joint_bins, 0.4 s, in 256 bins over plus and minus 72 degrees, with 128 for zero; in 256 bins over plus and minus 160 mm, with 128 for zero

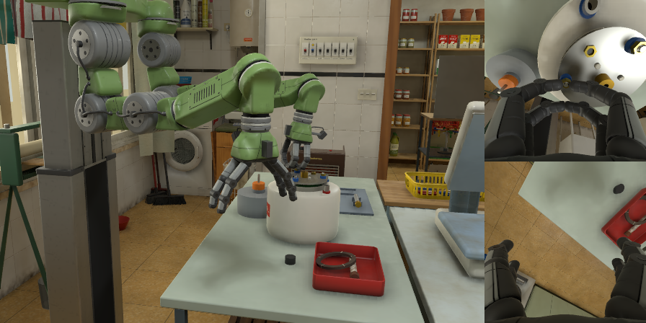R joints 23 -2 84 31 62 -150 -2, 506 -376 228, 0 1 -100, 75 66 0, 126, tips 19 -85 140, 18 85 140, -18 85 140, -18 -85 140. L joints -8 11 76 13 131 142 -109, 544 107 188, -17 -8 -98, 45 -89 0, 8, tips 18 13 130, 18 -11 130, -18 -6 130, -18 6 130. Torso joints 764. Base. Camera 646 -1236 503, -19 96 -21, 98 19 1

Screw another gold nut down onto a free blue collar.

128 127 127 129 127 129 127 255 128 128 128 128 128 128 128 128 128 128 128 128 124 129 126 128 112 132 54 0 128 128 128 128 128 128 128 128 128 128 128 128 131 128 128 128
